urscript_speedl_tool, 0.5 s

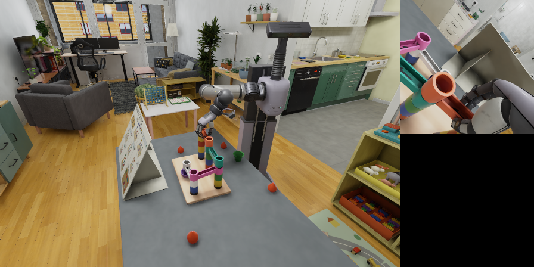R 22 452 777, 0 100 -1, -96 -1 -29, 18, tips 12 24 104, 20 54 105, 5 54 104, -9 37 47. Base. Camera 636, 0 49 87, 100 0 0

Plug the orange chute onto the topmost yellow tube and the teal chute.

speedl(in_tool([-0.011, 0.007, -0.033, 0.00, 0.00, -0.02]), a=5)
rq_move(102)
set_thumb([0.002, -0.040, 0.000])
set_index([0.001, 0.038, -0.001])
set_middle([0.000, 0.038, 0.000])
set_ring([0.000, -0.002, 0.008])
set_base([0.000, 0.000, 0.000])
